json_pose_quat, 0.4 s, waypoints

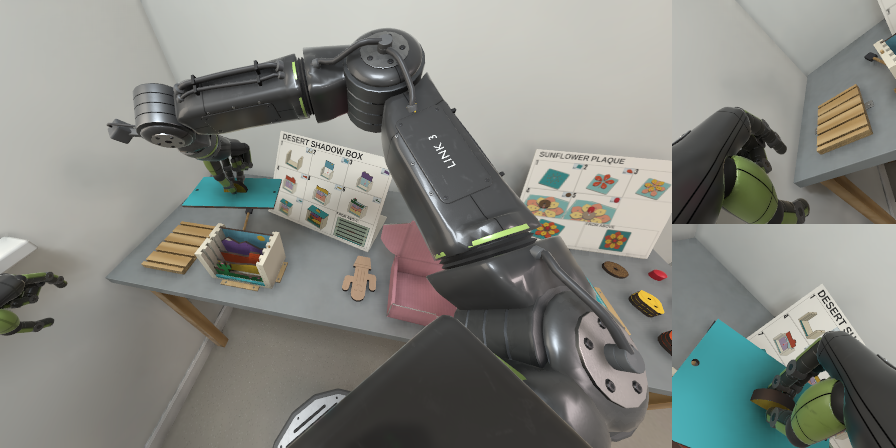R 581 -93 289, 1 -6 -100, 80 -59 4, 6, tips 14 29 124, 24 50 126, 5 51 125, -10 43 56, -22 42 51. L 546 291 194, 38 -10 -92, -81 45 -38, 34, tips 15 -13 125, 15 -80 126, 6 -44 74, -10 -40 66, -21 -39 59. Base. Head -34 46. Camera 91 -43 600, 57 -39 -72, -56 -83 0
{"right": {"position": [0.581, -0.093, 0.289], "rotation": [0.029, 0.893, 0.450, -0.010], "gripper": 0.006, "thumb": [0.014, 0.029, 0.124], "index": [0.024, 0.050, 0.126], "middle": [0.005, 0.051, 0.125], "ring": [-0.010, 0.043, 0.056], "little": [-0.022, 0.042, 0.051]}, "left": {"position": [0.546, 0.291, 0.194], "rotation": [0.138, -0.505, 0.840, -0.143], "gripper": 0.034, "thumb": [0.015, -0.013, 0.125], "index": [0.015, -0.080, 0.126], "middle": [0.006, -0.044, 0.074], "ring": [-0.010, -0.040, 0.066], "little": [-0.021, -0.039, 0.059]}, "base": [0.000, 0.000, 0.000], "head": [-0.599, 0.798]}

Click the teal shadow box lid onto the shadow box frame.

{"right": {"position": [0.587, -0.064, 0.209], "rotation": [0.022, 0.914, 0.405, -0.009], "gripper": 0.000, "thumb": [0.015, 0.052, 0.116], "index": [0.021, 0.040, 0.122], "middle": [0.005, 0.041, 0.119], "ring": [-0.010, 0.041, 0.057]}, "left": {"position": [0.546, 0.291, 0.195], "rotation": [0.139, -0.505, 0.840, -0.143], "gripper": 0.035, "index": [0.015, -0.081, 0.125], "middle": [0.006, -0.043, 0.075]}, "head": [-0.596, 0.799]}
